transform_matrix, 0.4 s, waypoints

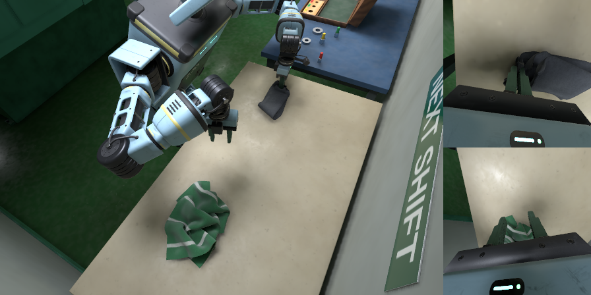R 386 -293 1006, 1 0 -100, 94 34 1, 45. L 414 207 835, 2 -12 -99, 13 -98 12, 4. Base. Camera 684 -740 1730, -32 47 -82, 87 50 -5
right matrix: -0.344 0.939 0.009 0.386 0.939 0.344 -0.001 -0.293 -0.004 0.008 -1.000 1.006; gripper: 0.045
left matrix: 0.991 0.135 0.023 0.414 0.136 -0.983 -0.119 0.207 0.006 0.121 -0.993 0.835; gripper: 0.004
base: 0.000 0.000 0.000

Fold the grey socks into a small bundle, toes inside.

right matrix: -0.342 0.940 0.010 0.386 0.940 0.342 -0.002 -0.292 -0.006 0.009 -1.000 1.007
left matrix: 0.991 0.135 0.020 0.416 0.136 -0.984 -0.119 0.198 0.004 0.121 -0.993 0.831; gripper: 0.000
